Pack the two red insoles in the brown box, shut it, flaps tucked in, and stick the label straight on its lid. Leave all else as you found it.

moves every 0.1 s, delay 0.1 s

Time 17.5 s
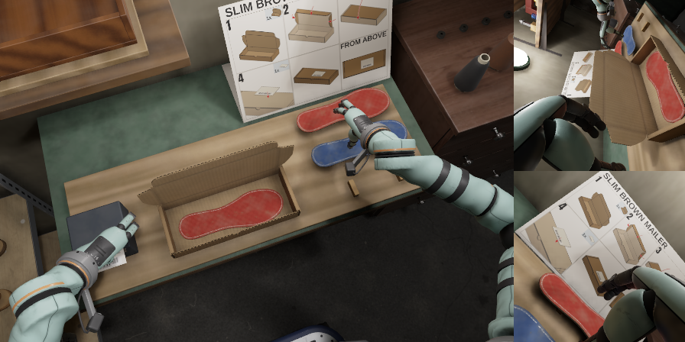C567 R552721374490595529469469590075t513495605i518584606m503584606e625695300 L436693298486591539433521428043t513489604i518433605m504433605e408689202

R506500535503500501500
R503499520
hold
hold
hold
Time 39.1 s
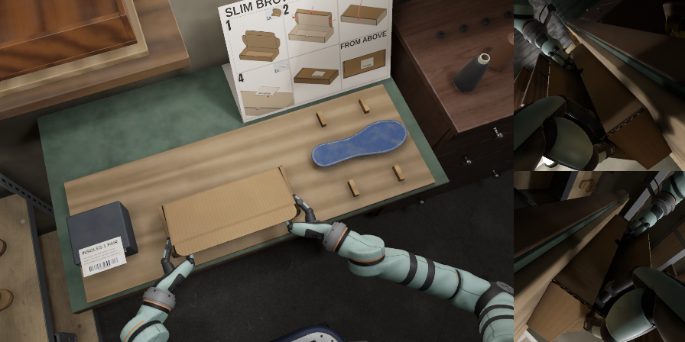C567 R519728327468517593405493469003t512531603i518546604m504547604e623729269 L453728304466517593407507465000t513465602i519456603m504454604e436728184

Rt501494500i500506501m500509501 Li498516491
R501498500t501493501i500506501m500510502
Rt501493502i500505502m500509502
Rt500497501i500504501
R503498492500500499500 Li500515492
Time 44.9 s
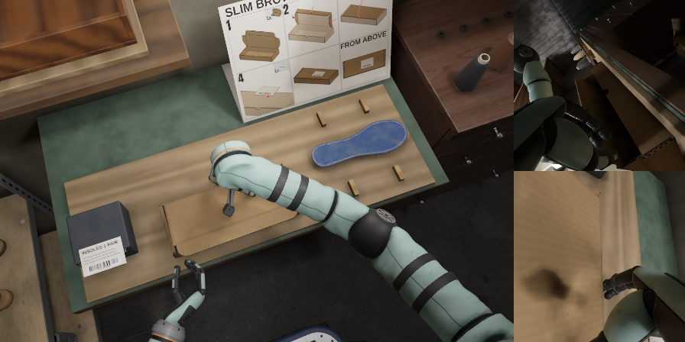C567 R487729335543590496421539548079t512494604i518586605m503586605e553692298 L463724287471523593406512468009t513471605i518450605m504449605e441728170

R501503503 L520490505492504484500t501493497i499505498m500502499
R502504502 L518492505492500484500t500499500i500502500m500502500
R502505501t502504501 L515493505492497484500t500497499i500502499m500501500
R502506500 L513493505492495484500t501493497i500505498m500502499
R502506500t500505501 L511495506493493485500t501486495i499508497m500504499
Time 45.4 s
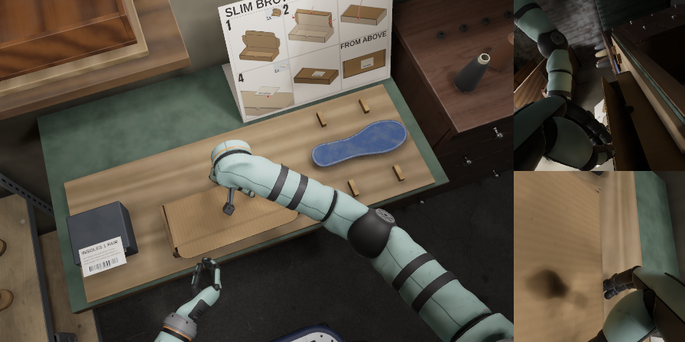C567 R487731336543590496421540548080t516492603i518586605m503586605e553693298 L473721289483544588413535466001t513466604i518454604m503452605e449735178

R502506500 L509496506493491485500t501490496i499506498m500503499
R502506500t499506501 L508496505492490486500t501497499i500503499m500501500
R502504500t498506501 L508496505492490486500t500507502i500498501m500499501
R502503500 L508497505492490486500e527508515
Rt497506501 L508497505492490486500t500505502i500498501m500499501e516504514
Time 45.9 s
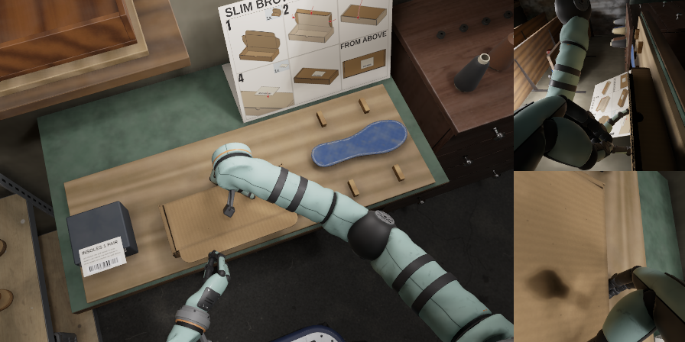C567 R487733335543590495422540548080t515492603i518586605m503586605e553693298 L477720292484561578433551446000t512465603i518454605m503454604e466742186

R501502501 L507497506493490487500e508503514
Rt497506501 L507497506493490487500e505502515
Rt496506501 L507497505492490486500e504501516
L508496505492490486500e504500516
L507497505493490486500e503500517
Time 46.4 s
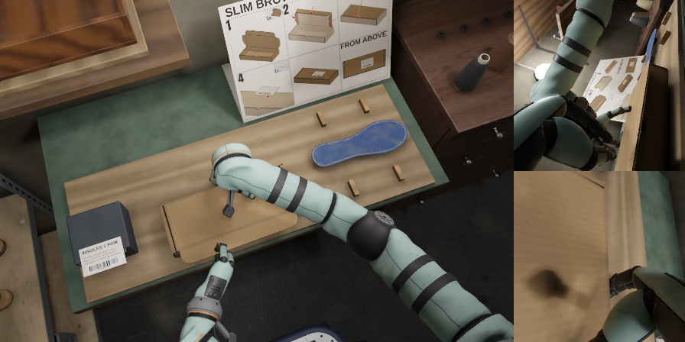C567 R487734336543590495422540548080t514492603i518586605m503586605e553693298 L481720295488576564460556427003t512469605i518453605m503453605e470743194

Rt497506501 L507497505493490486500e501500517
Rt496506501 L507497506492490486500e501499519
L507497506492491486500e500498519
L507498505493491486500e499498518
L508499505493491486500e499497517
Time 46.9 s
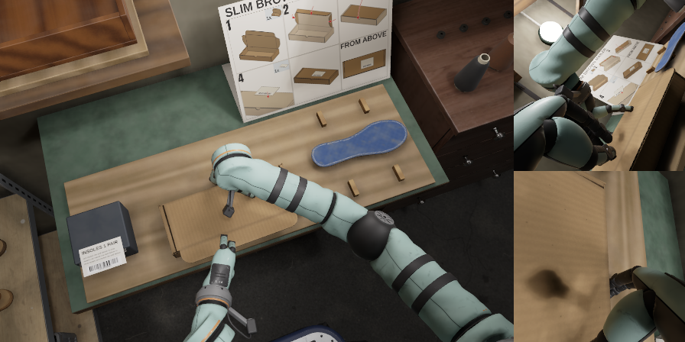C567 R487734336543590496422539548080t512493603i518586605m503586605e553693298 L484719298499586551490551415003t512469605i518453605m503453605e470742203

L509500506493491485500e498497516
Rt498505500 L509501506493491485500e497496514
L510504506493492485500e496497513
Rt499504501 L511505506494492484500e494497510
Rt500504501 L510507506494492484500e493497508
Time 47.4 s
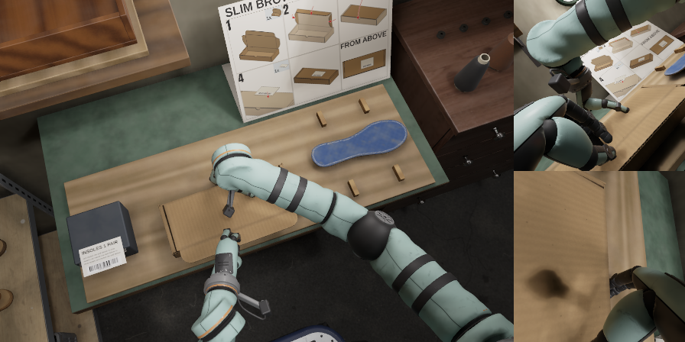C567 R487734336543590496422539548079t511494603i518586605m503586605e553693298 L490721301517590541518538409003t512469605i518453605m503453605e469741211

L508510505495494486500e491497504
Ri500499500m500498500 L505514502496496490500e487498498
R502500499500498500500m500499500 L503514499499497494500e487499491
R503501498500496499500 L502514498503499499500
R502500498t500504501 L501513499506500502500
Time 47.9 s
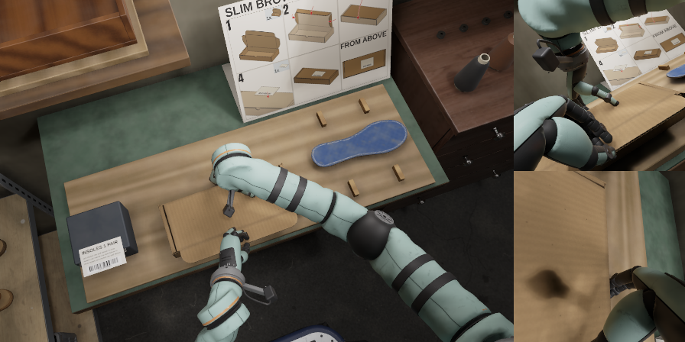C567 R487734336543590496421540546077t512495604i518585605m503585605e553693298 L493728302531587538533528410003t512469605i518453605m503453605e463740208

R502499499501499500500 L501514500506500502500
L500515502506500502500
Rt501505502i500498501m500499500 L499514504506500503500m500499502
R501502502500501501500t501502500i501500501m500502500 L500510500505500503500m500499503
R501501503500503502500 L503504493504500502500m499497504
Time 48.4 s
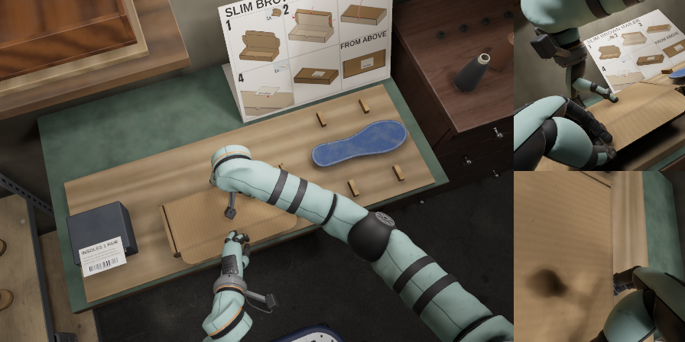C567 R487733335544590497421540546077t512495604i517586605m503585605e553693297 L493732303527583549532541414001t512469605i518453605m504456602e461740201

R501497502 L505496488504500501500
R501493501500501502500t502503500 L507489486504500501500m499495504
R501490500 L506485488504500502500
R502489499t500498501 L504482492504500502500
R502491499t500496501 L502483496503500501500
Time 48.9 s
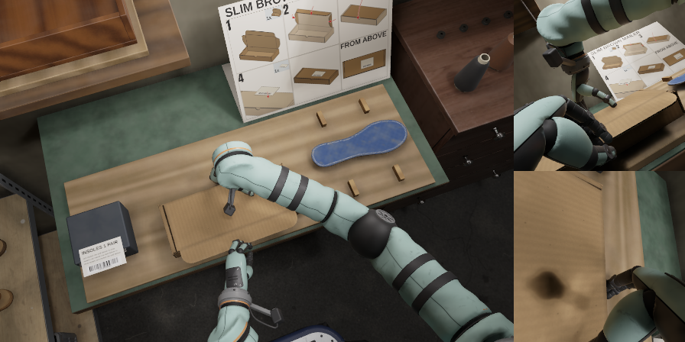C567 R487731336542591496421539548076t513497604i518586605m503587605e554693298 L495728297524580556531548418004t512469605i518453605m503451607e463741196

R501495499t500496500 L500487501m500501499e496499509
Rt500497499 L499492505501501501500m501502498e494498510
R501498499m500499500 L498497508502501501500e495498507
L497500508503500501500e495498504
R501498498500499499500t501500500i500499500 L497502507504500501500e495499502
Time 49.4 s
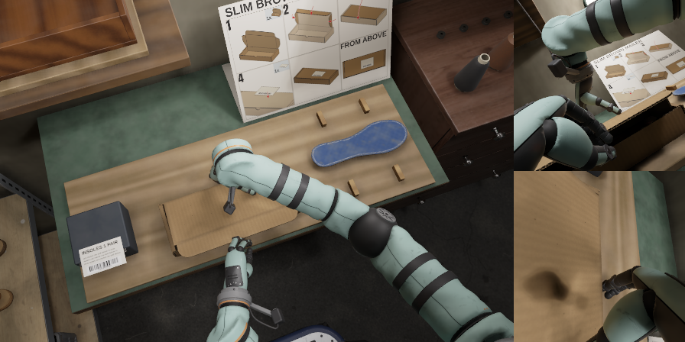C567 R487729336542591496421539548080t512492604i518586605m503586605e554692298 L494723300524578558529552419002t512469605i518453605m504454605e461741199

R501498497500498499500t501501501m500499500 L498503508505500502500e495499501
R501498497500498499500t500502501 L497504510505499502500m499495502e495498500
R501498497500497499500i502494502m500499500 L497505510506499502500m499493503e496498499
Rt500501500 L497506510508500503500m499489505e497499497
R501499496500497500500t500502501i503490504 L496507511508500503500m499486506
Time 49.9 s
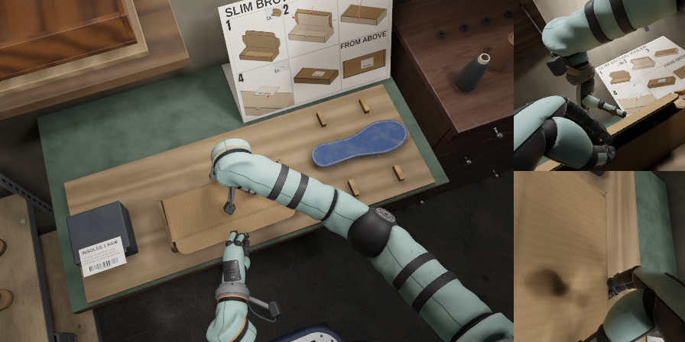C567 R488729336544590497421540546080t513493604i514594602m503585605e553692298 L493725304521572567528561426000t512469605i517456604m504462600e459740197

Rt500506501i504486505m500498500 L496507512508500503500i501495502m498483508
R500500495499496499500t500509502i505483506m501495500 L496506512509500504500m498481509
L495506513509500504500i501491503m498478510
R501500493 L496506513507500503500i501489503m498475510
L496504513505500502500i501487504m498472511
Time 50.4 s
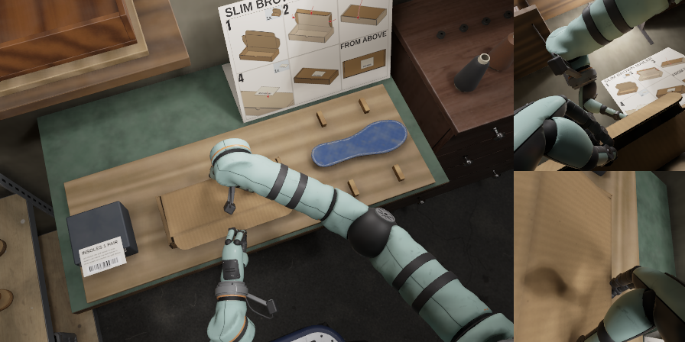C567 R488728337545589499421541546080t511497605i510598599m501588605e552691298 L491727308516561577524574437000t513470605i517460603m504465599e462741195

L497501510503501501500i501486504m498472510
Li501487504m498471510
Ri505485505 L499497503501500501500i500491502m499472508
Rt504512503i504485505 L499497502i500496501m499474507
Rt504513503i504485505m501497501 Li499504499
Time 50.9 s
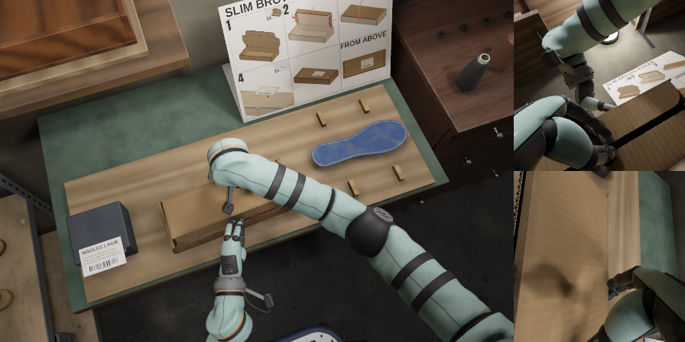C567 R487728336546589498421542544080t508493604i513592602m503584605e552690298 L490728310516559580522576439008t513469605i518445607m504452606e462741195

Rt504515503i504484505 Li500507498
Rt504516503m501496500 Li500507498m498480503
Rt504517503i504483505 Lm498481503
Lm498482503
R503504497t505516503 Lm498483503
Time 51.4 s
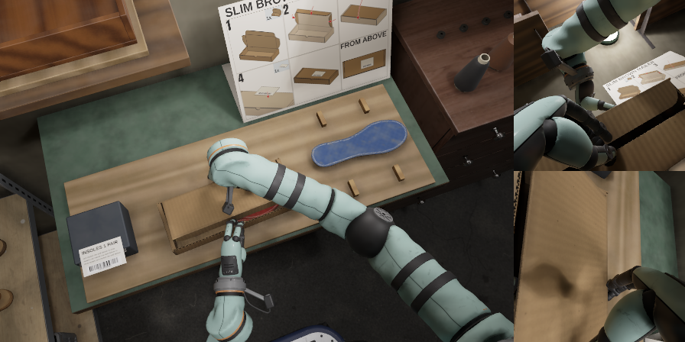C567 R487728336546589498421542544080t508493604i513592603m503583605e552690298 L490728310516558580522577440005t512469605i518452605m504450607e462741195

R503506497t505514503i504485504m501498500 L499500503m498484503
R503510497t505513503 L499502504m498485503
R503511497t504512503i504487504 L499503504499500500500m498485502
R503512497t504511503i504489504m501499501 L499504503498500499500m498486502
R503514497t504510503m501500501 L499504503497500499500m498487502
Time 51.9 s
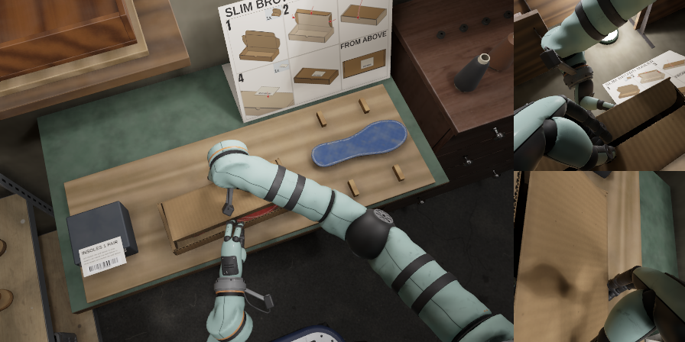C567 R487729335545589499420541545080t508491603i512591603m503583605e552691298 L490730310516559579523576439005t512469605i518453605m503450606e462741195

R504515498t504514503i505486504m501499500 L499504503496500499500
R504515498t504516504m501498500 L499504502496500499500m498488503
R504515497 L500503501496500499500
R504515497 L500501499497500499500m499488504
R504515497 L501498497498500499500m499489504
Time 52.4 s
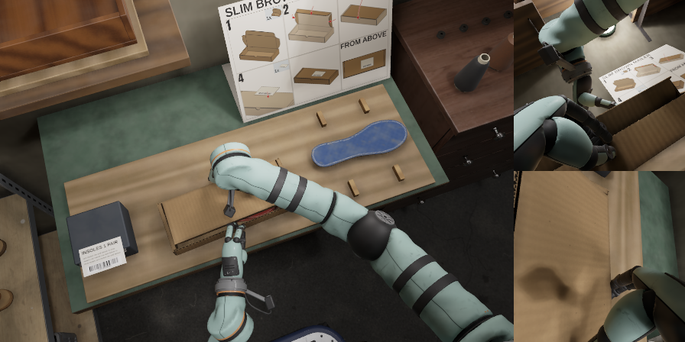C567 R487731336544590499420539545080t510488602i512589603m502582605e552692298 L491733309517563576524572435004t512469605i518453605m503451606e462741195

R504514497499499500500i506487504m501499500 L502495494498500499500
R504513498499500500500t502520505i504487504m501499500 L503493491497500499500m499489503
R504512498499500500500t502516504i504489503m501500500 L506491486m500492502
R503508498499500500500t502508502i503495502m501502500 L508488480498500499500m500496501e498499490
R502505499500500501500t502500500i502502500m500504500 L509485477m501506498
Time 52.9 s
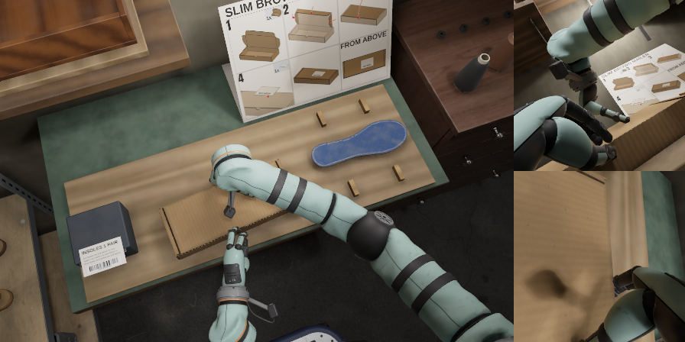C567 R487735336543590497421540546076t511493604i515582606m503582605e553694297 L493729302518566573526569432009t512469605i518453605m503442609e461741191

R502504499500500501500t502500500i502503500m500504500 L509484478501500500500m501510497
Ri502503500 L506489486m501509497
Ri503501500 L503495495m500505498
Rt503505502
Rt504505502i502500500
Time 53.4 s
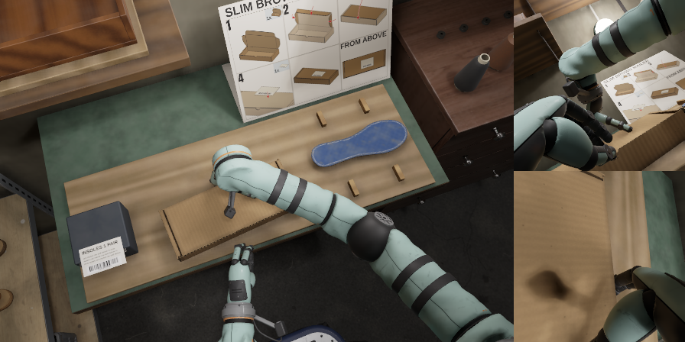C567 R487736336543590496421540546080t511489603i518587605m503585606e553694297 L495725296518565574526569433004t512469605i518453605m503452605e463741187

R502502499t504506502
R502502499t502505502i500498501m500499500
R502499500t502506502 L496499497501500502500t500504500i500496500m500496500
R501491502t502504501i500499500m500501500 L482498493502499504500t500510500i500490500m500490500
R501480502t501501501i500502500m500504500 L469496488503498505500t500512500i500488500m500489500
R502469500501500502500t500497499i500505499m500505500 L461495485503498506500m500492500
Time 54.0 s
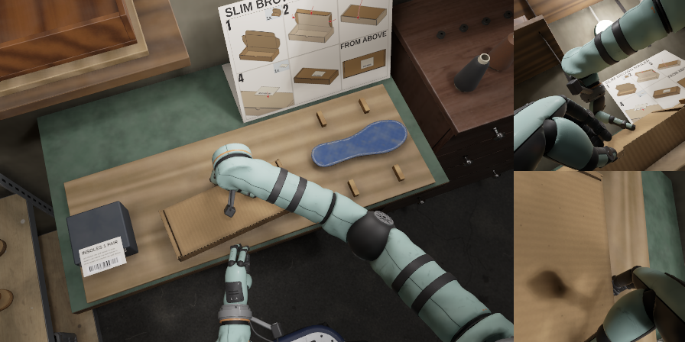C567 R487733337543590496421540546079t513493604i518584606m503585606e553692298 L489724294515564575524572434015t512474605i518447605m503446605e457739182

R506466498500499504500 L456495484504497507500e471484475
R514474497500496509500e526504513 L455496484504496507500e476483474
R521485496500493513500t500505501i500496501m500496500 L455497486504495507500e484484475
R524492495499492514500t500511501i500490500m500490499 L456497488503494507500e490486477
R524495495499492515500t500515501i500490500m500489500 L456498489503493506500e495489479
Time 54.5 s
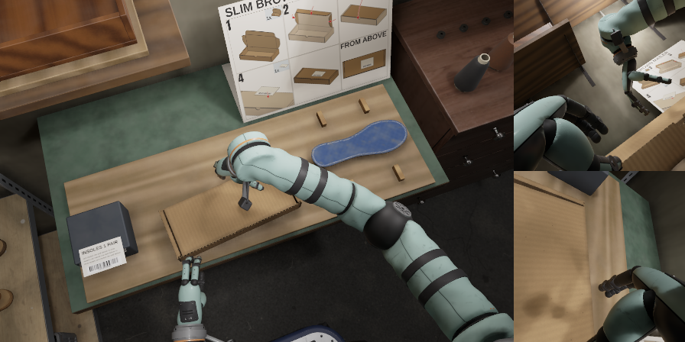C567 R493720335528596500412526540080t513493604i518584606m503587606e568697303 L464723286502560580518578440028t512481605i518440605m503441605e445730168

R524497496499492515500t500512500i500492499m500488500 L454499489503492505500e499492482
R523497496499493514500t500511500i500492499m500488500 L453500490503492505500e502494485
R521497496499493513500t500512500i500489500m500488500 L453500490503492505500e504497489
R517498497499495511500t500511500i500488500m500488500 L453499490503492505500
R510499498t500505500i500497500m500499500 L453499491503492506500
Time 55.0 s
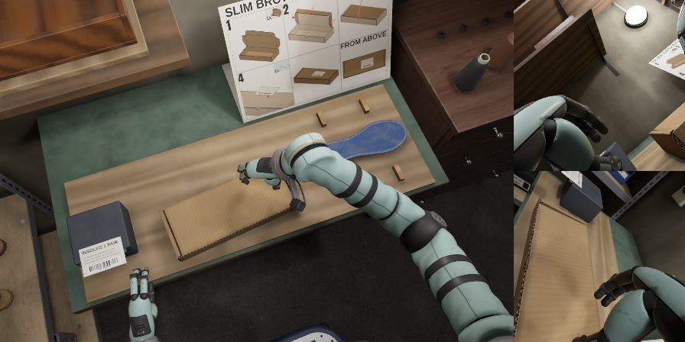C567 R504719333502600501404501527043t513512605i518568605m503568605e585709300 L437722281486555582517583447028t512481605i518440605m503441605e445726159

R503498499500499501500t500499500i500499500m500499500 L455500491503492505500
Rt500502500i500496500m500496500 L459500491502493504500
Rt500508498i500493499m500495499 L469499493502494503500
Rt500501500i500499500m500499500 L485499496
Rt500502500i500499500m500499500
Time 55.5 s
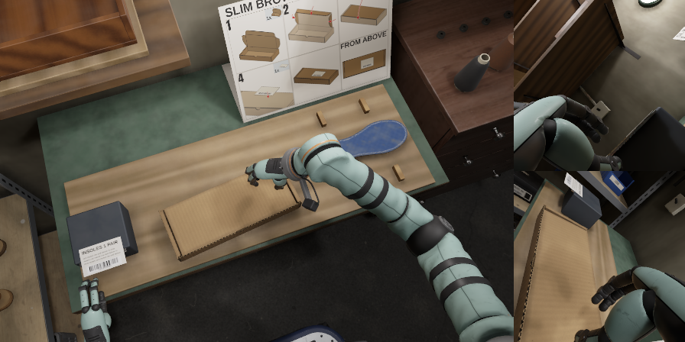C567 R505719333499600501403499526029t513519604i518560605m503562605e586709300 L416722277473550582517586453028t512481605i518440605m503441605e447727159

Rt501509498i500494499m500496499
Rt500501500i500499500m500499500
Rt500498500m500499500
Rt499495501 L501498500
L498499509500500501500
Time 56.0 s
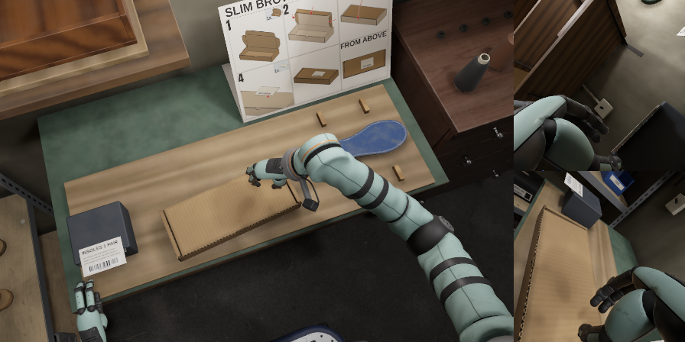C567 R505719333499600501403499526027t513520604i518560605m503561605e586709300 L416722277472550582517586453028t512481605i518440605m503441605e448727159

L495500520t500497500i500501500m500502500
L494500521m500501500
R501499500 L494498517t501490498i499505499m500503499
L496496510t500498500i500503500m500503500
Lt501495499i500503500m500502500
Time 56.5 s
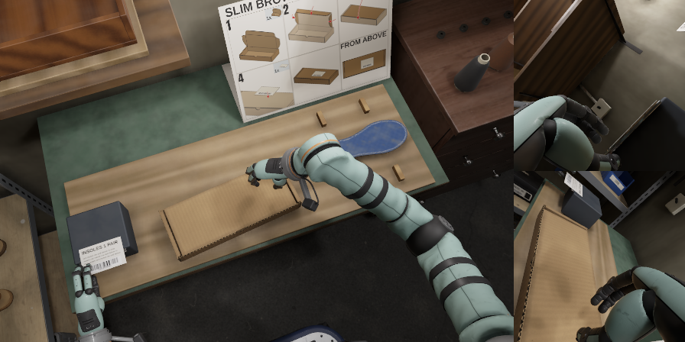C567 R505719333499600501403499526029t513519604i518560605m503560605e586709300 L412722286472550582516587453020t513475604i518443605m503443605e443728168

Lt500502501i500499501
Lt500499500i500501500m500501500
Lt501491498i500506499m500504499
Lt500498500i500504500m500504500
Lt499498500i500504500m500504500
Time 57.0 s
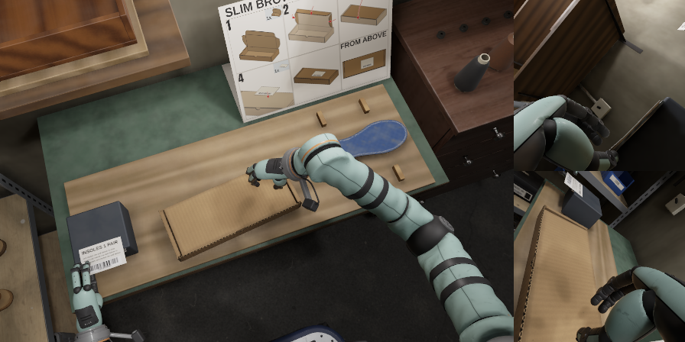C567 R505719333499600501403499526029t513519604i518560605m503560605e586709300 L412722286472550582516587453012t513471603i518447605m503446605e442728168

Lt499500501i500503500m500504500
Lt500498501i500504500m500505500
Lt500497500i500504500m500504500
Lt500496500i500504500m500504500
Lt500495500i500505500m500505500
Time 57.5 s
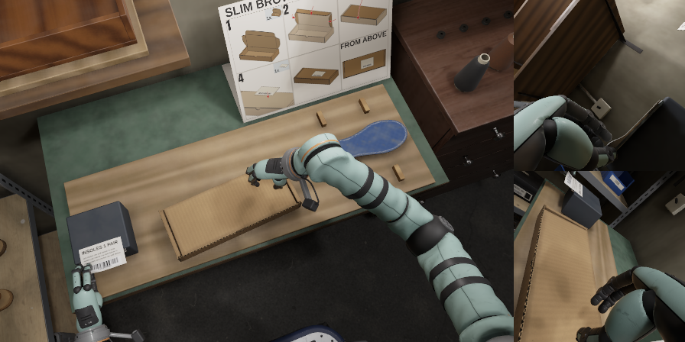C567 R505719333499600501403499526029t513519604i518560605m503560605e586709300 L412722286472550582516587453004t513469604i518452605m503453605e442728168

Li500505500m500505500
Lt500496500i500505500
L501498499t501491496i499505497m500502498
L501497499t502481491i499511494m501505496
L502496499t504473485i499516491m501508495
